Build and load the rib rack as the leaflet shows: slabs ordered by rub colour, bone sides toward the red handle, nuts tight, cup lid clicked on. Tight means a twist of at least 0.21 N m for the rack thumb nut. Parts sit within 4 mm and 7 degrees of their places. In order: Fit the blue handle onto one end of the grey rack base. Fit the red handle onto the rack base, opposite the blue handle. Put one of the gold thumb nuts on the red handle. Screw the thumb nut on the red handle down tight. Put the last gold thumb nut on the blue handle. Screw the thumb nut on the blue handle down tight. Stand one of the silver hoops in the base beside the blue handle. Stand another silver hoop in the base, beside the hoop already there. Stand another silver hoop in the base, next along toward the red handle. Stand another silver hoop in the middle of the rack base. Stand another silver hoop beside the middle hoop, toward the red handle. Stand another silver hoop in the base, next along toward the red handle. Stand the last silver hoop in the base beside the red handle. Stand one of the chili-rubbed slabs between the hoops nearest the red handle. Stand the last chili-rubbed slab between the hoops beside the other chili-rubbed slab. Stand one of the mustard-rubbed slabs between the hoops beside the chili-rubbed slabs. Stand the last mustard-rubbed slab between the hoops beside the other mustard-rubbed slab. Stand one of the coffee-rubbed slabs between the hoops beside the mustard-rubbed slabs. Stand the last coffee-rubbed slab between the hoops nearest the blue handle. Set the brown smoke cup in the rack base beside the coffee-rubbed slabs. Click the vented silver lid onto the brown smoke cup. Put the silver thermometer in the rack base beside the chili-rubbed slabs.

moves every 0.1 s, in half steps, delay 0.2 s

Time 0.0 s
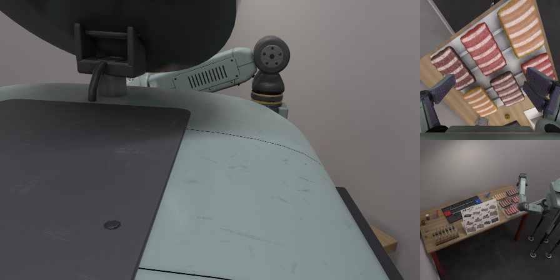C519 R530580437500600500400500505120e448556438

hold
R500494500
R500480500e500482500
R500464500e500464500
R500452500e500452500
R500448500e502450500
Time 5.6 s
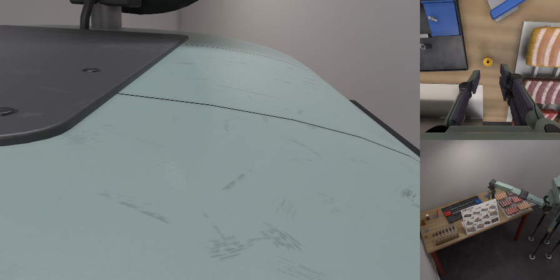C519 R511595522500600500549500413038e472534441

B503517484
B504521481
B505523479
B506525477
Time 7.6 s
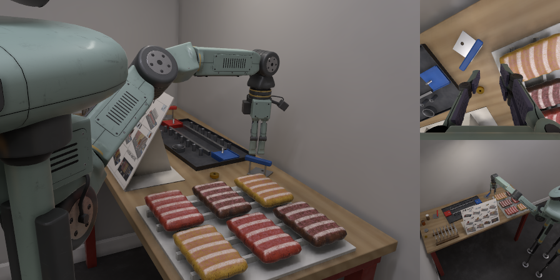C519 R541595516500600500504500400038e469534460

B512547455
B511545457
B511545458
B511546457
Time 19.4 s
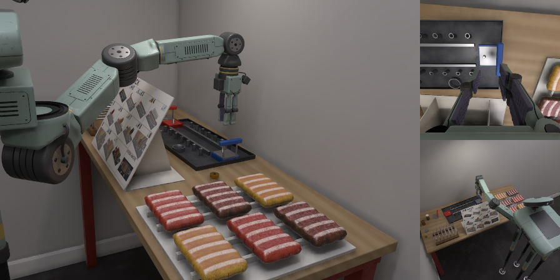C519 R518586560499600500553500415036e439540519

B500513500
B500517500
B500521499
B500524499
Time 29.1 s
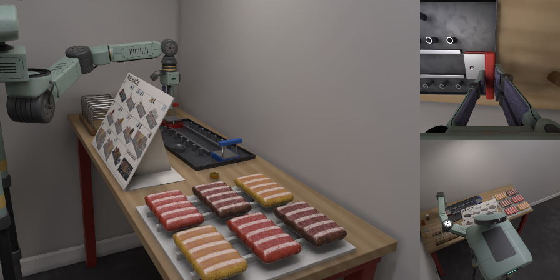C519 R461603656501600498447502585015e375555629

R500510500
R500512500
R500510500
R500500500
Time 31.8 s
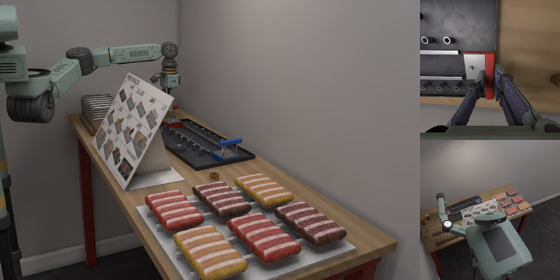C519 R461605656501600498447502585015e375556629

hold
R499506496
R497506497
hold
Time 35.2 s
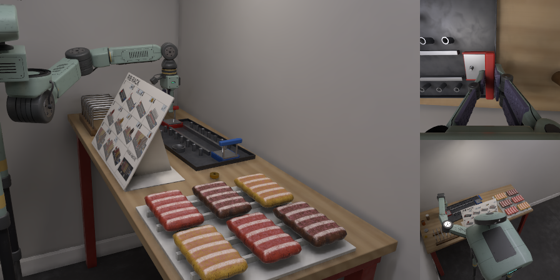C519 R461606657501600499449501586015e375556630

R504506501
R504506499
hold
R503506497
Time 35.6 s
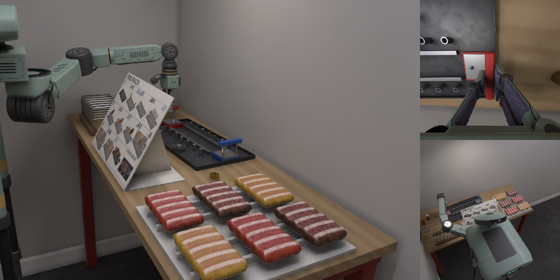C519 R461606657501600500449501586015e375556629

R503506495
hold
R501506496
R498506500
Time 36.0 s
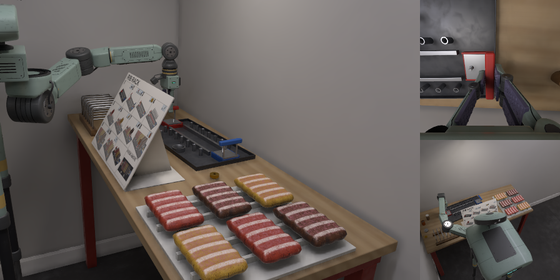C519 R461606656501600500449500586015e375556629

R496506499
hold
R496508501
R495508503
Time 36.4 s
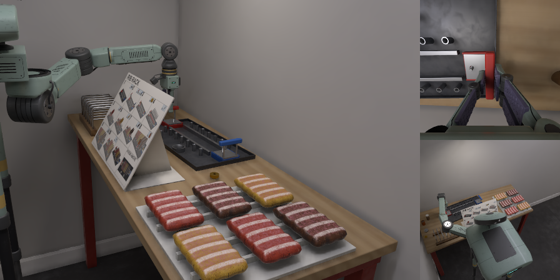C519 R461606656502600500449501586015e374556630

R495506505
R497508505
R497508505
R499506506500500500500
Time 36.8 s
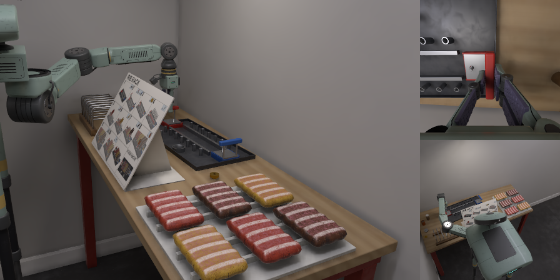C519 R461606657502600499448501586015e374556630

R501506504
R503506505
R503506505
R505506505
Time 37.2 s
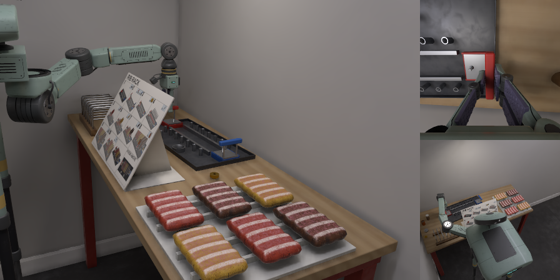C519 R461606657501600498449502586015e375556630

R505506503
R508508502
R508506502
R510506500
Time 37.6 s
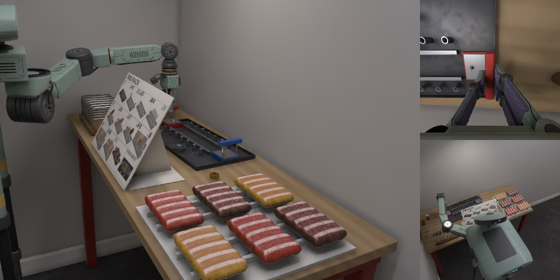C519 R461606657501600499448502586015e375556630

R511506499
hold
R507506496
R505506497
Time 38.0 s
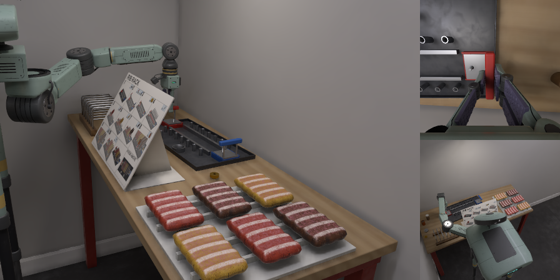C519 R461606657500600500448500585015e376556629

R501506496499500496500
R499506498499498498500
R499506498
R499506498
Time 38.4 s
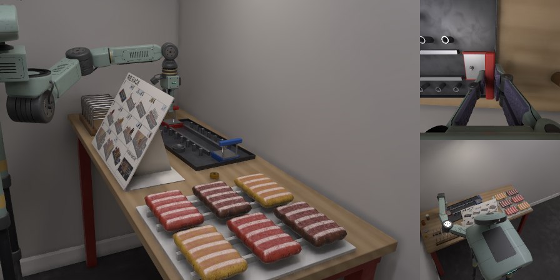C519 R461606656501600500448501585015e375556630

hold
R498508500498502500500
R499506498
R499506496
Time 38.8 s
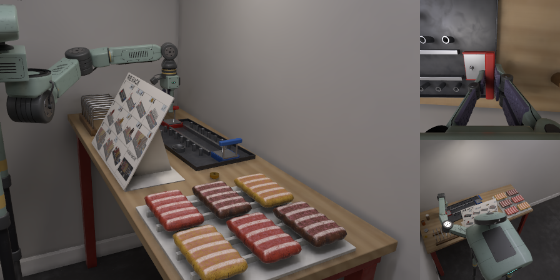C519 R461606656502600500448501585015e374556630

R499508496
R497508495
R495506495
hold
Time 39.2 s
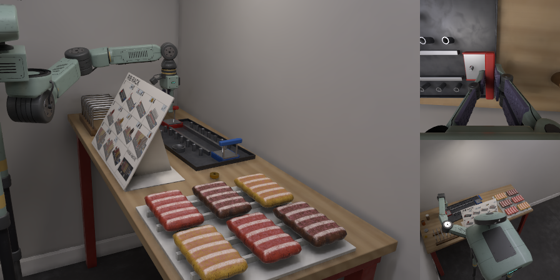C519 R461606656502600500448501585015e374556630

R495508495
R493508496
R491508496
R491508496
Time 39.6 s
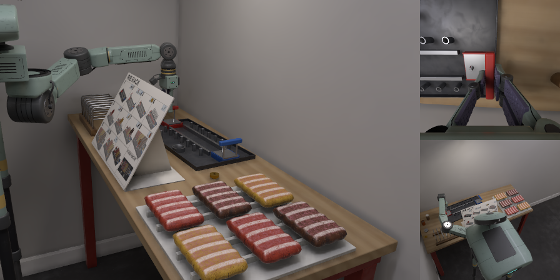C519 R461606656503600501447501585015e373556630

R500500500500500500500
hold
hold
hold
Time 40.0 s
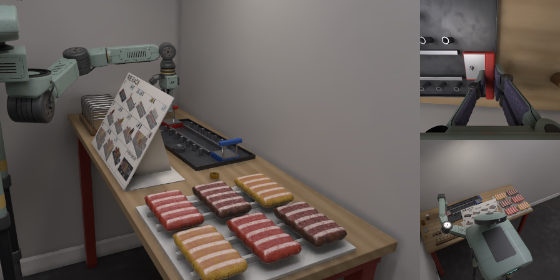C519 R461606656503600501447501585015e373556630

hold
R500500500500500500521
hold
hold
hold
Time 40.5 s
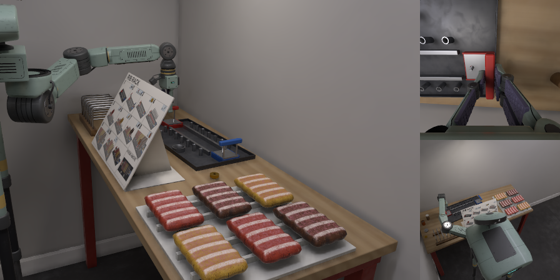C519 R461606656503600501447501585022e373556630

hold
hold
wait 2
R500474500500496502500
R500444500500488502500
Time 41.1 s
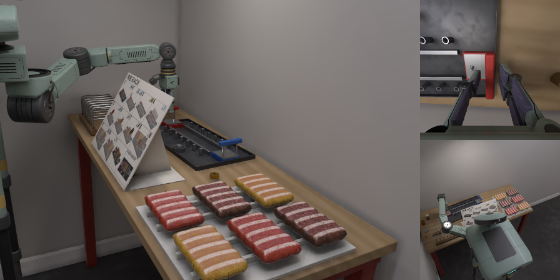C519 R461606656503600501447501585036e373556630

R498422501497462503500
R492418506495436505500
R486426515492422506500
R478440523492418506503
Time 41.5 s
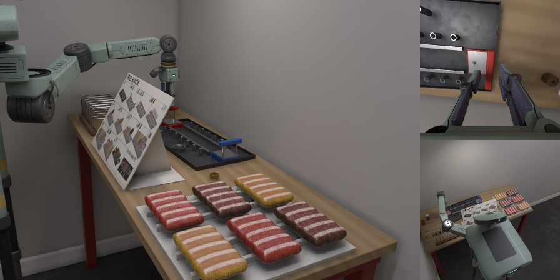C519 R460592657501600499427501568036e376548627

R470456530491416504500
R464474537491418502500
R456490547491420502500
R447502555489418501504
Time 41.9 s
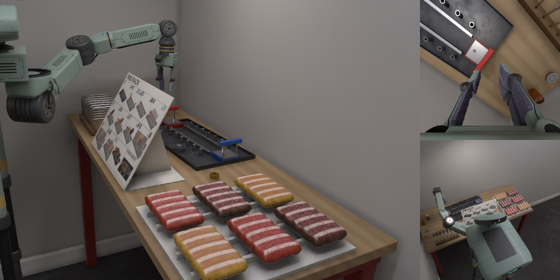C519 R455582661500600494403501522036e377544625

R442518560490418500500
R437528565490418498504
R431534561493420496500
R428534557493420494500
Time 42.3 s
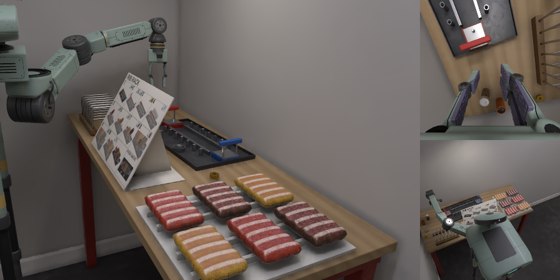C519 R444584673505599487407500462041e371546627

R424534549494418492500e413506501
R422534543496418493500
R418532533496420493500
R415534528496420491503
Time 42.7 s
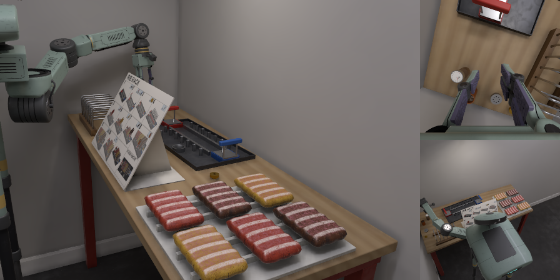C519 R428591685517598489445500416042e353548627

R408534523499416489500
R410532515500418490500
R405532510500418490500
R403534507502418490500e399504448
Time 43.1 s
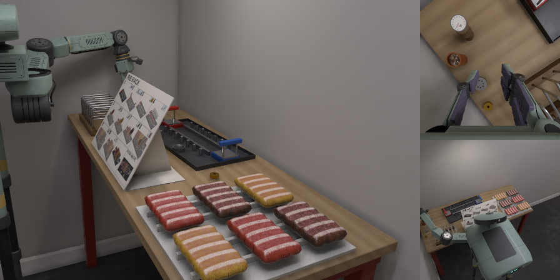C519 R410598690527596501502501400045e330548621

R403534507504420491500e412504447
R412536505504424493500e428504451
R435540503501444494500e448518469
R462542503501470496500e468526486
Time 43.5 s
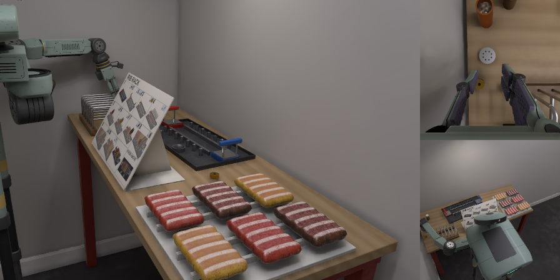C519 R389606692527594521558501419045e311548610

R481530502500486500500
hold
hold
R500500500
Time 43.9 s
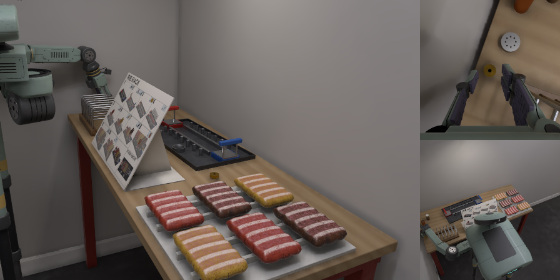C519 R382613693524593527574500433045e307551608

R500504502
R503514505
R507526506
R510532509
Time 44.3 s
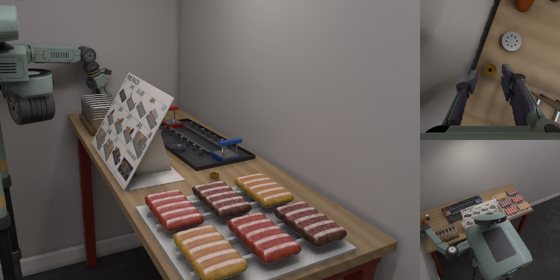C519 R382613693524593527574500433045e308552609

R508530508
R505520505
hold
hold
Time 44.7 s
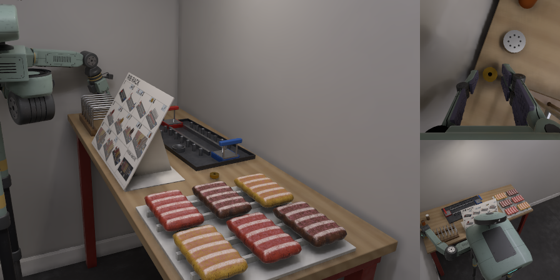C519 R384620694524593527574500433045e309555611

R500498500500500500460
R500500500500500500460
R500500500500500500460
R500500500500500500460
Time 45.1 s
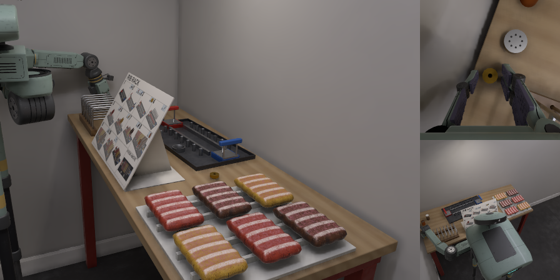C519 R384619694524593527574500433040e309555611

hold
hold
hold
hold
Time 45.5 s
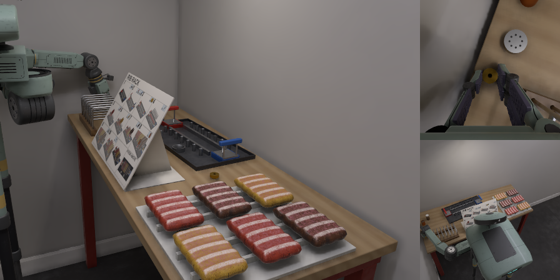C519 R384619694524593527574500433029e309555611

hold
hold
R505466495500486500500
R516434492500470500500
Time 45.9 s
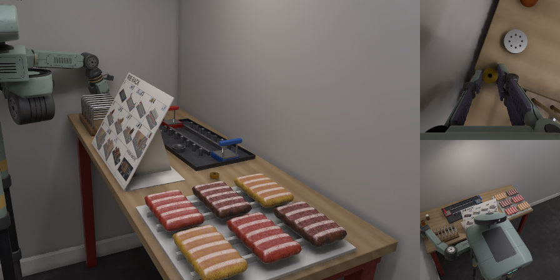C519 R384619694524593527574500433028e309555611

R541416477500456500500e525454500
R564424464500446500500e533480516
R581436456500442500500e546498532
R586446453500442500500e560502540
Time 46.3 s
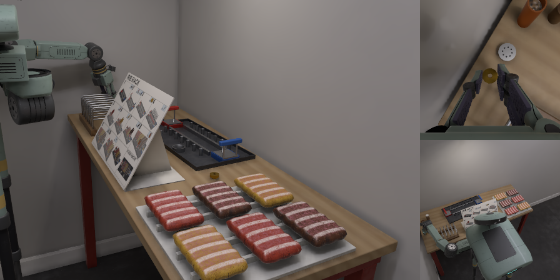C519 R391605690515593533591500458028e313547611

R591454450500446500500e574500543
R593454449500446500500e587492542
R593454449500446500500e597490540
R593454447500446500500e607488535
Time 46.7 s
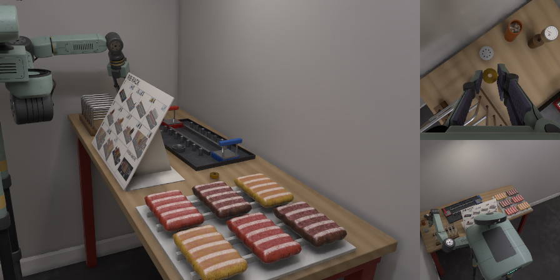C519 R410594680501593536600500496028e328547619

R591458448500448500500e614478524
R591458448500446500500
R594460445500442500500
R594468445500438500500
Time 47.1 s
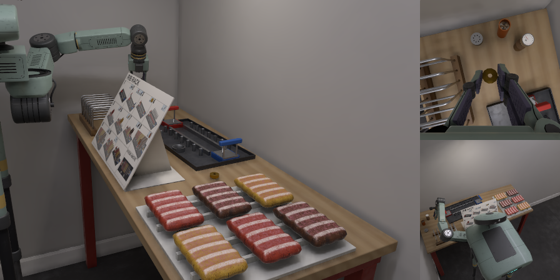C519 R432583667486593533592500540028e351542625

R598478444500430500500
R596490445500426500500e640490477
R591508446502432500500
R579526454502448499500
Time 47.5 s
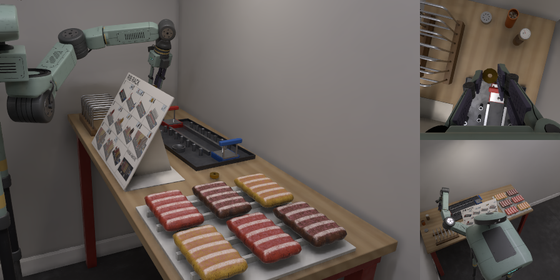C519 R450580657472593523565501576028e380538622

R565550462500470498500
R550564471
R538580480
R524584487
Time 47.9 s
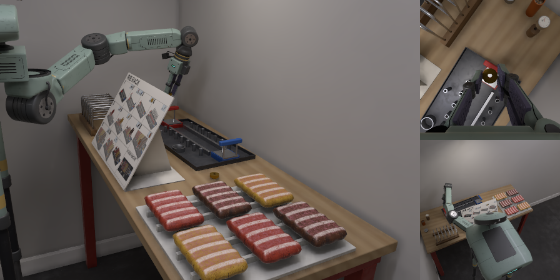C519 R465591648467593516544500590028e397544619

R512584493
R505572497
R500544500
R500514500
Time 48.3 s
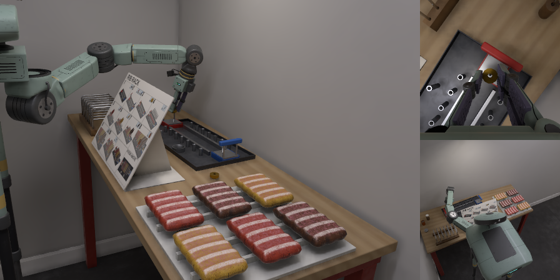C519 R468606646467593516544500590028e398551621

hold
hold
R500502500
R500506500
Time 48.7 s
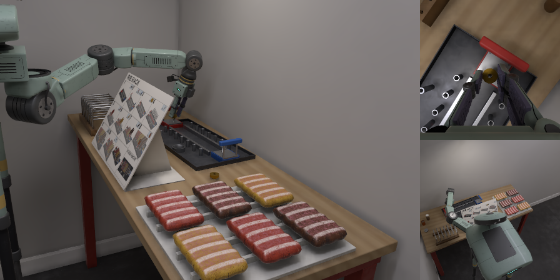C519 R468608646468593516544500590028e398552622

R500508500
R502510500
R502512500
R500512500
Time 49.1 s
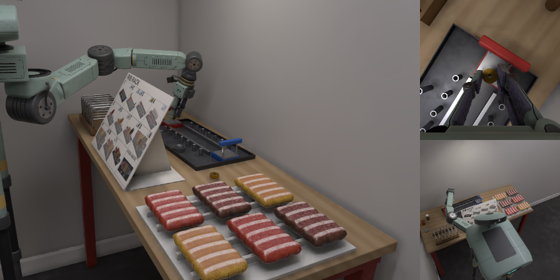C519 R468610647468593516544500590028e398553622

R500510500
R500510500
hold
R500500500
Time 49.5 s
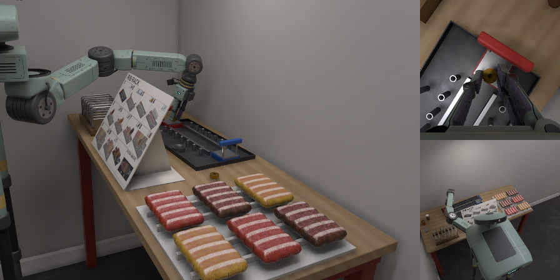C519 R468612647468593516544500590028e398554622

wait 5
R500500500500500500510
hold
hold
hold
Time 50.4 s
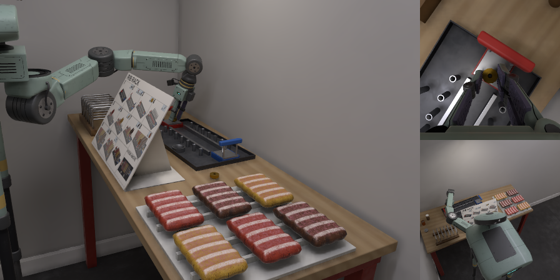C519 R468612647468593516544500590030e398554622

hold
hold
R500502500495500488500
R498504500487500476500
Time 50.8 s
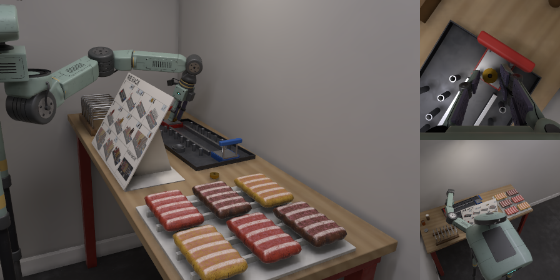C519 R468612647468593516544500590038e398554622

R496502501485498470500
R498502501485498469500
R498504501485500469500
R498502501486500472500
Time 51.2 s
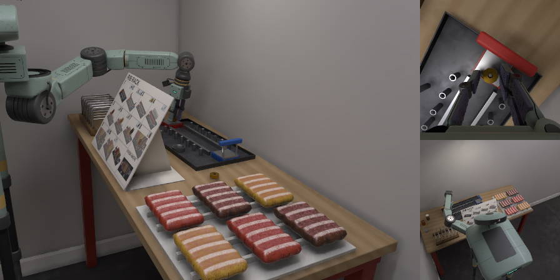C519 R467612647486599507544500590038e387555627

R498500501490500481500
hold
hold
R500502500500500500484
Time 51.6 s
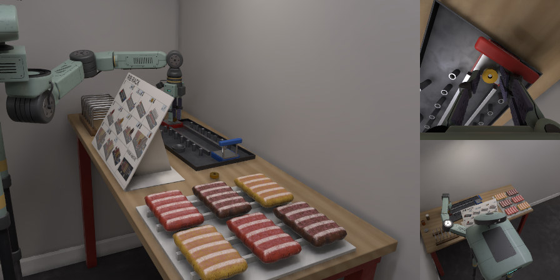C519 R467613647500600500544500590038e378558630

hold
hold
hold
hold
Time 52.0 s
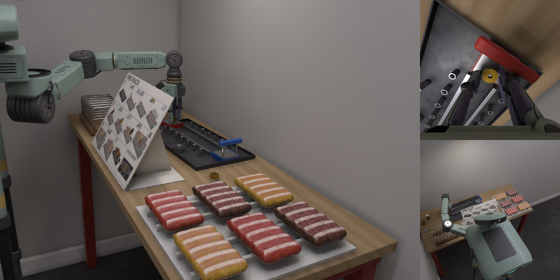C519 R467613647500600500544500590028e378558630

hold
hold
R500500500500500500490
hold
hold
